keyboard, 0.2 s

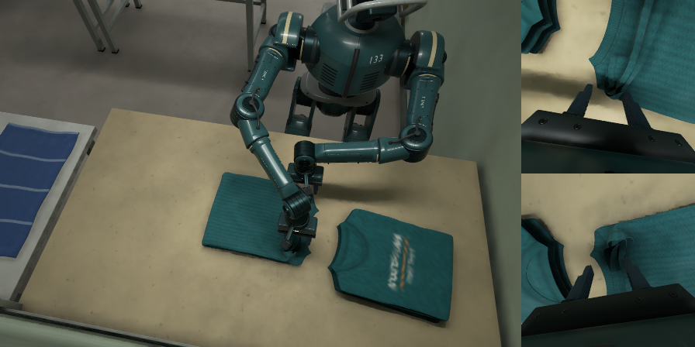R 125 1068 340, 11 98 -14, -97 14 21, 55. L 159 1068 516, 13 99 -8, -97 14 21, 55. Base. Camera 1934, 0 88 48, 100 -1 0

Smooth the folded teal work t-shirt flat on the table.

R> a7 r9 L> a7 r9 w2
